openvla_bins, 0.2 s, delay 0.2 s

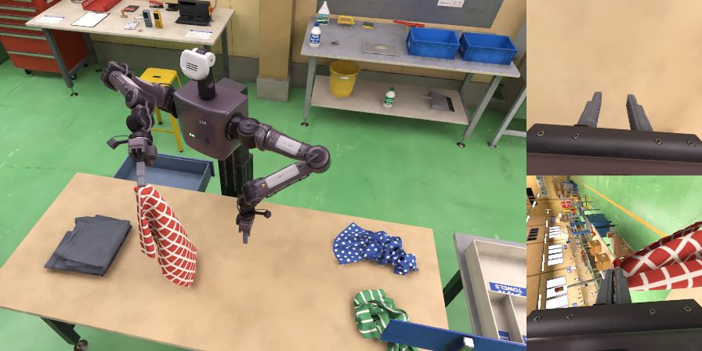R -355 23 1037, 14 92 -36, -7 37 92, 2. L -74 272 1569, -5 83 56, -19 54 -82, 36. Base. Camera 2217, 1 -70 -72

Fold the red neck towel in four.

127 129 128 128 128 128 0 97 121 131 131 131 129 84 128 128 128
